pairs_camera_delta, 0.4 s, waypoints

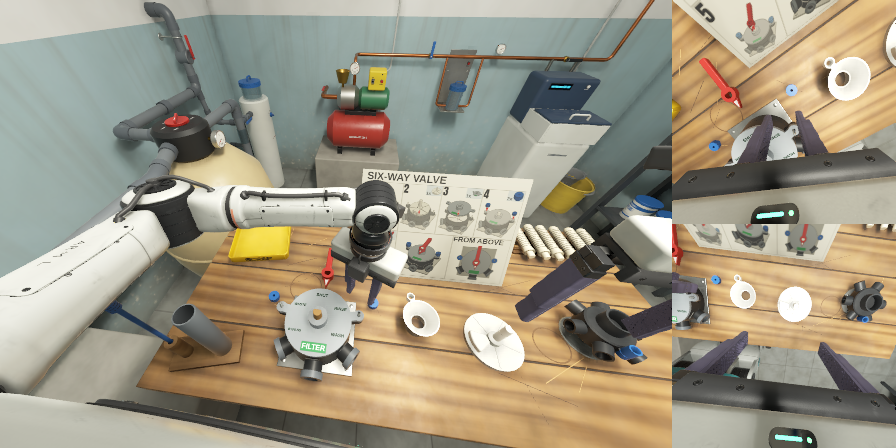R 335 128 305, 0 69 72, 99 11 -11, 128. L 57 155 508, 0 69 72, 85 38 -37, 42. Base. Head 9 46. Camera 588, 0 -69 -72

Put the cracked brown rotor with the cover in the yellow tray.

R: position x=+0 y=+0 z=+0 rotation rx=+0.0 ry=+0.0 rz=+0.0 | L: position x=-94 y=+3 z=-64 rotation rx=-0.3 ry=-17.1 rz=-17.9 | base forward=+0 left=+0 turn_left=+0.0
